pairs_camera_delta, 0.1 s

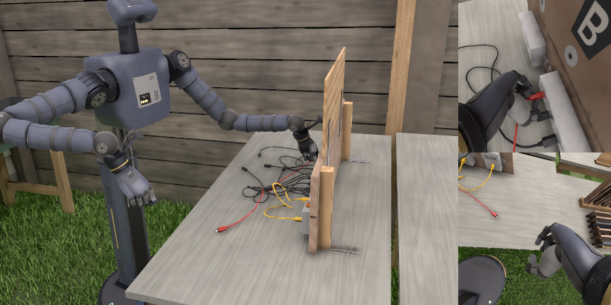R -263 149 1342, 2 68 74, 75 48 -45, 13, tips 18 27 106, 17 67 108, 6 43 74, -10 40 66, -21 39 60. L 391 52 1873, 37 92 -10, -28 1 -96, 7, tips 16 -31 105, 18 -61 107, 6 -45 63, -10 -43 56, -22 -42 51. Base. Camera 828, -5 -92 -38

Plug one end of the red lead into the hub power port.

R: position x=+1 y=+0 z=+0 grip=-1 thumb thumb_x=+0 thumb_y=+0 thumb_z=+0 index index_x=+0 index_y=+0 index_z=+0 middle middle_x=+0 middle_y=+0 middle_z=+0 ring ring_x=+0 ring_y=+0 ring_z=+0 little little_x=+0 little_y=+0 little_z=+0 | L: position x=-3 y=-5 z=+1 rotation rx=+0.0 ry=+0.0 rz=+0.1 grip=+9 thumb thumb_x=+0 thumb_y=+6 thumb_z=+1 index index_x=-1 index_y=-7 index_z=+0 middle middle_x=+0 middle_y=+1 middle_z=+6 ring ring_x=+0 ring_y=+3 ring_z=+5 little little_x=+1 little_y=+2 little_z=+4 | base forward=+0 left=+0 turn_left=+0.0
